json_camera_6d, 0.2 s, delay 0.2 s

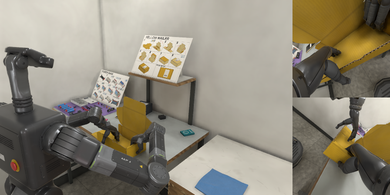R -54 308 1191, -9 90 43, -74 -35 57, 3, tips 16 43 120, 21 61 124, 5 61 123, -12 61 120, -28 62 109. L -219 273 1290, -8 96 27, -69 14 -71, 96, tips 15 8 123, 21 -104 125, 4 -107 125, -13 -107 122, -28 -104 103. Base. Camera 720, 0 -94 -34
{"right": {"position": [-0.054, 0.308, 1.191], "rotation": [-0.668, 0.264, -0.696, -0.739, -0.353, 0.574], "gripper": 0.003, "thumb": [0.016, 0.043, 0.120], "index": [0.021, 0.061, 0.124], "middle": [0.005, 0.061, 0.123], "ring": [-0.012, 0.061, 0.120], "little": [-0.028, 0.062, 0.109]}, "left": {"position": [-0.219, 0.273, 1.290], "rotation": [0.721, 0.247, -0.647, -0.688, 0.143, -0.712], "gripper": 0.096, "thumb": [0.015, 0.008, 0.123], "index": [0.021, -0.104, 0.125], "middle": [0.004, -0.107, 0.125], "ring": [-0.013, -0.107, 0.122], "little": [-0.028, -0.104, 0.103]}, "base": [0.000, 0.000, 0.000]}

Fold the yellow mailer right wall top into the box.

{"right": {"position": [-0.055, 0.336, 1.200], "rotation": [-0.665, 0.254, -0.702, -0.741, -0.341, 0.578], "gripper": 0.000, "thumb": [0.019, 0.066, 0.109], "index": [0.020, 0.044, 0.118], "middle": [0.005, 0.055, 0.122], "ring": [-0.012, 0.061, 0.120], "little": [-0.028, 0.060, 0.109]}, "left": {"position": [-0.220, 0.288, 1.288], "rotation": [0.706, 0.243, -0.665, -0.698, 0.077, -0.712], "gripper": 0.096, "thumb": [0.015, 0.011, 0.123], "index": [0.021, -0.106, 0.124], "middle": [0.009, -0.100, 0.128], "ring": [-0.013, -0.107, 0.122], "little": [-0.028, -0.105, 0.102]}, "base": [0.000, 0.000, 0.000]}
